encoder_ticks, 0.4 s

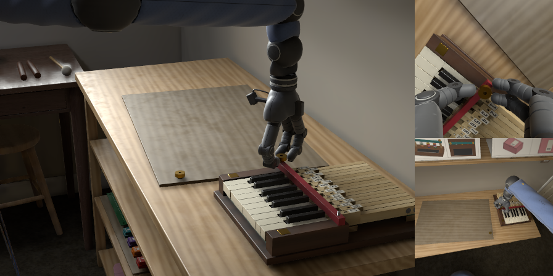R joints 99 58 -108 83 -81 6 77, 802 -572 75, -1 0 -100, 79 61 0, 28, tips 0 -26 158, 15 24 160, -15 25 160. Torso joints 678. Base. Camera 173 -1884 714, 30 88 -37, 94 -33 -1
3174,2708,825,2990,1127,2114,2925,28,0,-26,158,15,24,160,-15,25,160,678,0,0,2048

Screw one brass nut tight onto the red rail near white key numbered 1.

3199,2701,781,2985,1149,2135,2430,28,0,-26,158,15,25,160,-15,24,160,678,0,0,2048
